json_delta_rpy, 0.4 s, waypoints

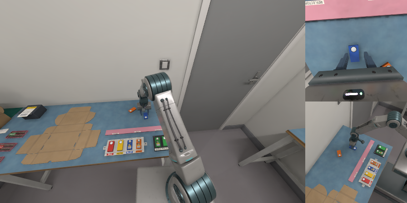R 590 184 48, 0 1 -100, -7 100 1, 48. Base. Camera 7 145 734, 73 -4 -68, -5 -100 0

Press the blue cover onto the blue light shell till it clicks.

{"arm": {"position": {"x": 11.7, "y": -6.6, "z": -16.1}, "rotation": {"roll": 0.0, "pitch": -0.1, "yaw": 0.1}}}
